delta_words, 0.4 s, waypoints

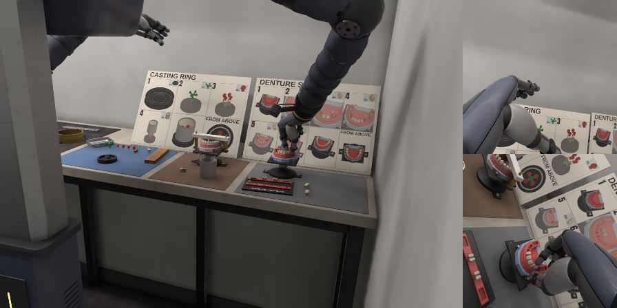R 185 324 1050, 15 98 13, -39 -6 92, 4, tips 15 33 124, 16 61 125, 7 43 69, -10 41 61, -22 39 55. L -221 15 1253, 81 55 19, 2 29 -96, 96, tips 15 12 123, 21 -106 124, 4 -106 125, -13 -107 122, -28 -104 102. Base. Camera 410, 1 31 95, 100 -3 0

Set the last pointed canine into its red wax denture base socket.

R left 4 up 14 near 2 ccw 1 open 2t500499500i500501500m499500504r500500503l500499504 L down 1 B500500500
